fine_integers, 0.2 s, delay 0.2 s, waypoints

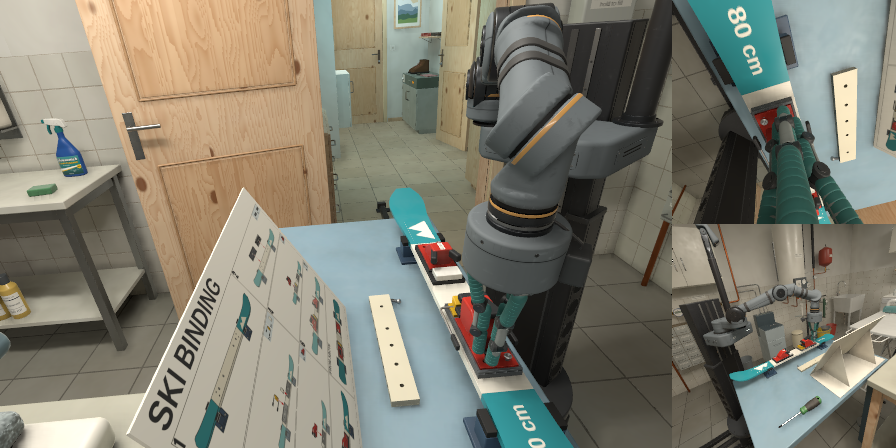R 601 278 91, -5 -8 -100, 99 -11 -4, 9. Base. Camera 960 476 471, -49 -75 -45, -81 58 -7
60072,27770,9069,23159,20816,-1408,946,0,0,0

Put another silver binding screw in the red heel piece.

60073,27706,8081,23075,20835,-1381,0,-17,-35,0
